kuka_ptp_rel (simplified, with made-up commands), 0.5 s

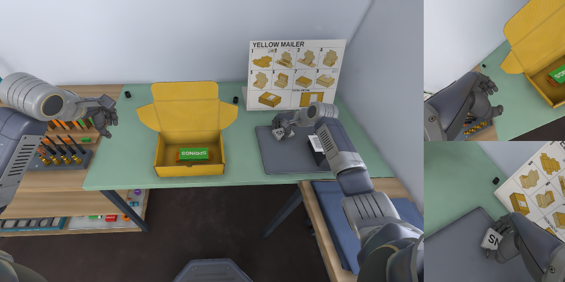R joints 42 48 -50 58 48 -58 -22, 635 -314 780, -1 0 -100, 96 29 -1, 45, tips 16 17 124, 21 77 126, 4 77 125, -12 77 121, -28 74 109. L joints 61 62 -62 108 48 -90 27, 506 281 979, 1 1 -100, -100 0 -1, 34, tips 15 -22 125, 21 -71 126, 4 -71 125, -13 -72 122, -27 -74 109. Torso joints 546. Base. Camera 110 -3 1401, 62 -3 -78, -4 -100 0

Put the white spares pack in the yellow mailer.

R: PTP_REL {A1 0.83, A2 3.93, A3 1.77, A4 7.92, A5 -0.70, A6 -9.38, A7 5.77}
R: GRIP(30.1)
L: GRIP(33.8)
